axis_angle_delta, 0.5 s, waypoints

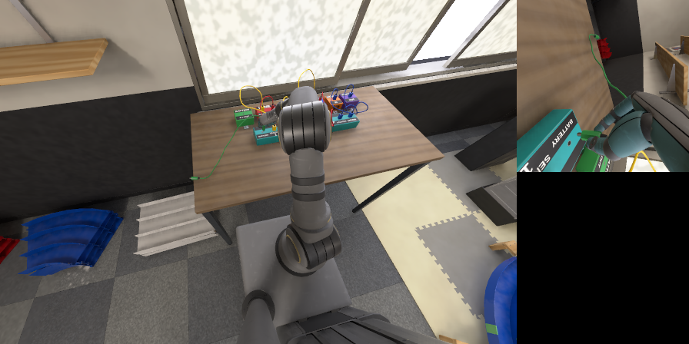R 550 1 102, 49 6 -87, -4 100 4, 2, tips 14 29 104, 14 49 105, 5 38 53. Base. Camera 7 144 625, 52 -11 -85, -21 -98 0

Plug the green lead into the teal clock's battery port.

position: 2.1 0.2 -1.6; rotation: -0.11 -0.69 -0.71 1.2; gripper: 0.0; thumb: 0.1 0.6 -0.1; index: 0.1 -0.5 -0.2; middle: 0.0 0.0 0.0
base: 0.0 0.0 0.0
